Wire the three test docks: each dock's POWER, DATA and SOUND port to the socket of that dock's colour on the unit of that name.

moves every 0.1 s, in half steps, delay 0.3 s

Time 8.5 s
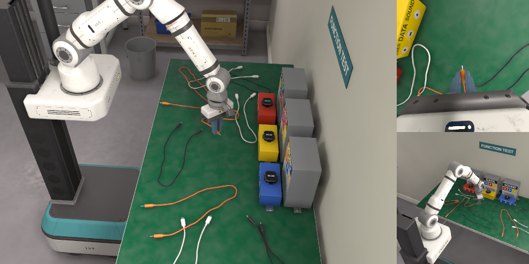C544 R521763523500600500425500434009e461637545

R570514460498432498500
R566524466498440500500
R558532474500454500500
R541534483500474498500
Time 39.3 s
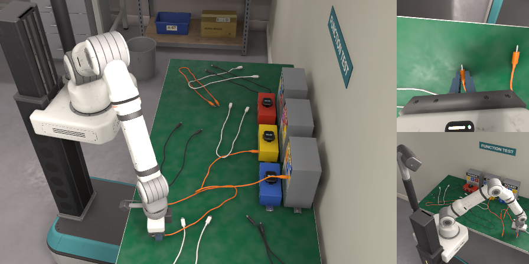C544 R470777422500600499493501600009e444643470

R502488502500496500500
R504468502500490500500
R508436503500480500500
R512412507500470500500
R529406516500456502500
R544416525500444502500
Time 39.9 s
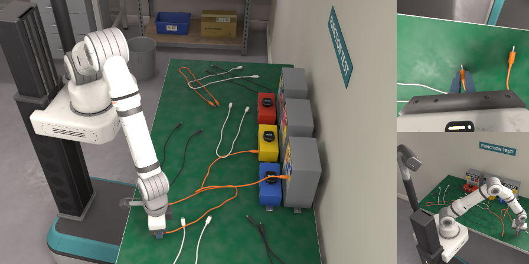C544 R471767423500600499482501598009e443638473

R560440532502436500500
R568464536502430500500
R575482539500428500500
R577488541500430500500
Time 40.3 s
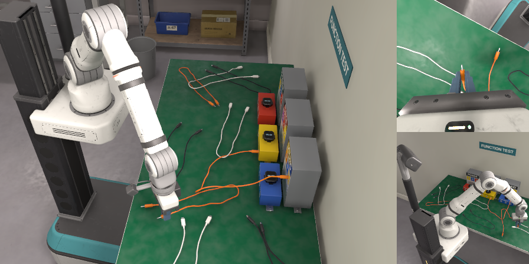C544 R480753428499600499448500585009e443629483

R577492541500430500500
R579492541500430500500
R577494541500430500500
R577492541502430500500
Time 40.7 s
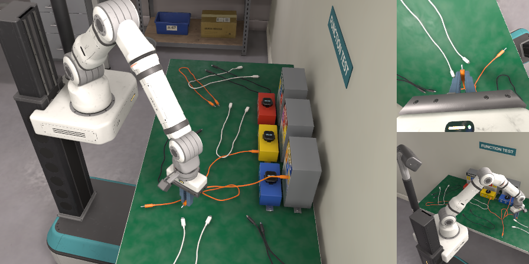C544 R498749437499600499409500541009e451629489

R577492541502430498500
R577492541500428498500
R577492541500428500500
R577492541500430500500
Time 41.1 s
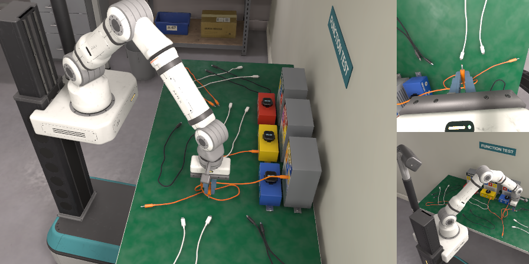C544 R513748445499600499400499495009e459631494

R579492541500430498500
R577492541500430498500
R577492541500430500500
R577492541500430500500
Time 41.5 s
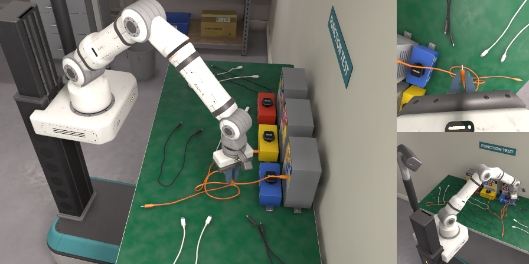C544 R530746454500600498416499445009e467635498

R579494541500430500500
R579498541502432500500
R576506533502440500500
R568516526500452498500
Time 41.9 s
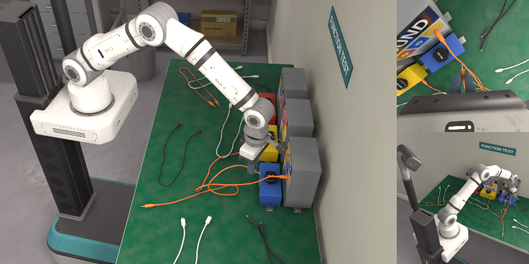C544 R547744463500600498456499410009e475642503

R549520515500472498500
R530520506500488498500
R514512501
hold
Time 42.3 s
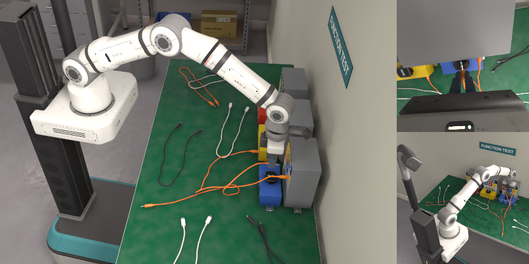C544 R561747468500600499489499401009e484652505

R500498500500500500500
hold
hold
R504498498
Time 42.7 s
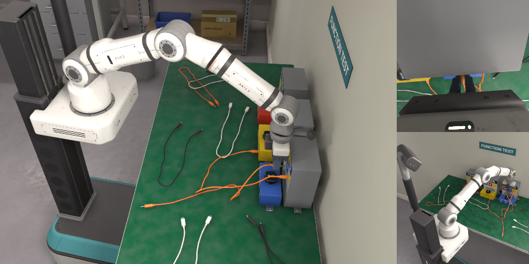C544 R563749469501600499491499400009e485655505

R510496497
R512498497
R510500499
R508500499
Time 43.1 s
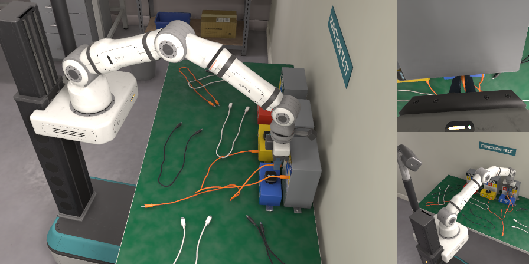C544 R564749468501600499491499400009e486656505

R508498499
R510500499500500498500
R510500499
R508500499
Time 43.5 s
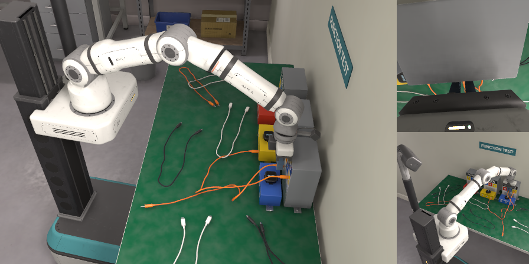C544 R566749468500600499491499400009e487658505

hold
hold
R510500499
R514500499500500496500
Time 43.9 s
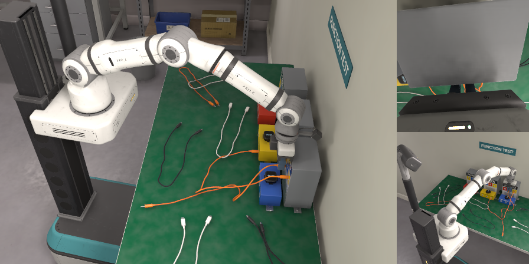C544 R567749468501600499491499400009e487659505

R516500497
R520500497
R524500496
R524500496498502494500
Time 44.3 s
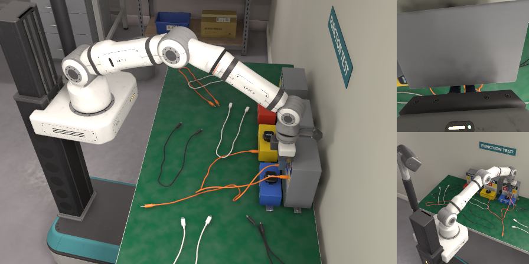C544 R567749468501600500491500400009e488660504

R522500497
R520500497497500492500
R512500499498500494500
R504500500500500498500
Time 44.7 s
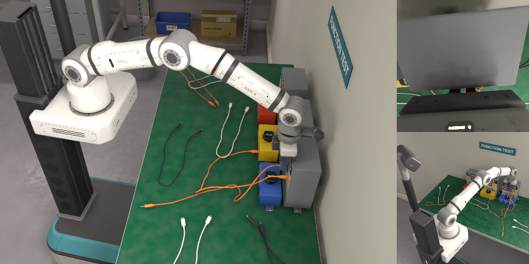C544 R568749468501600499491500400009e488662504

R500500500500500500500
R496500500500500502500
hold
hold
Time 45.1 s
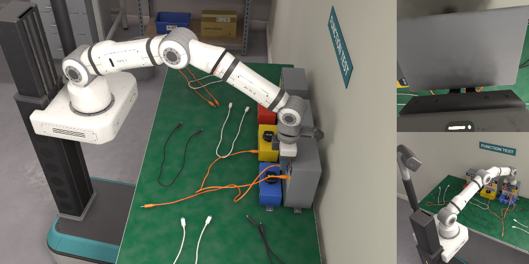C544 R568749468502600499491499400009e488660505

R496500500500500502516
hold
hold
hold
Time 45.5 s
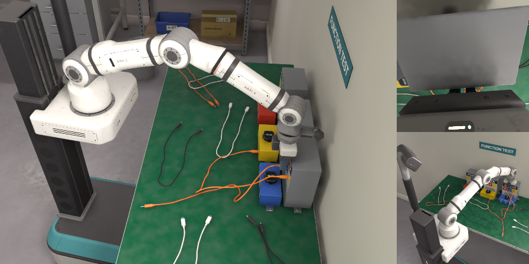C544 R568749468501600499491499400012e488660505

hold
hold
R494484500
R482470499500504500500
R456466497500522500500
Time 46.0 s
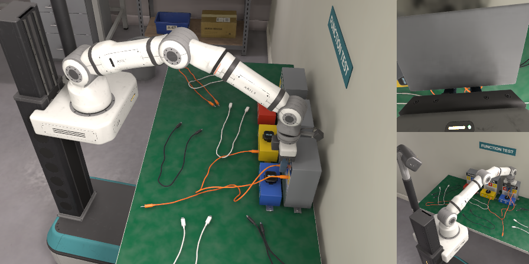C544 R568749468501600499491499400025e488660505

R431476492500544500500
R415492487500558500500
R409508486500568500500
R409518486500570500500
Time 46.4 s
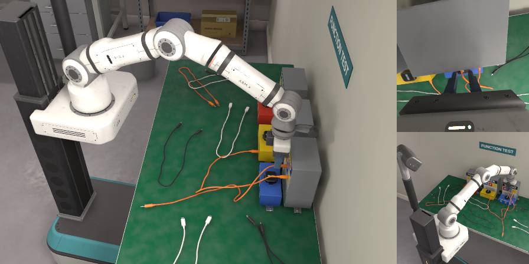C544 R559743467501600499475499403025e482649505

R409518486500570500500
R409518486500572502500
R409518484500572502500
R411518484500570500500
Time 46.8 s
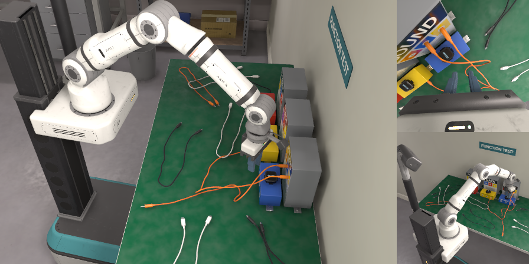C544 R540746464501600498431500428025e472637504

R409518484500570500500
R409518486502572500500
R411520486502572500500
R411520486500572502500
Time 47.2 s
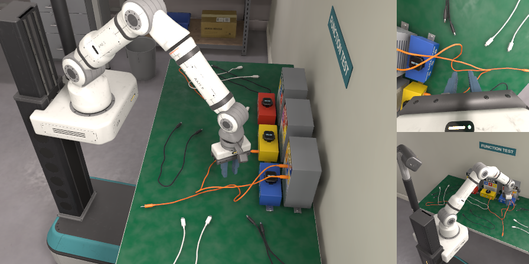C544 R520750461500600498404500474025e463630501

R409520486500570502500
R409520486500570500500
R409520484500570500500
R411520484500572500500
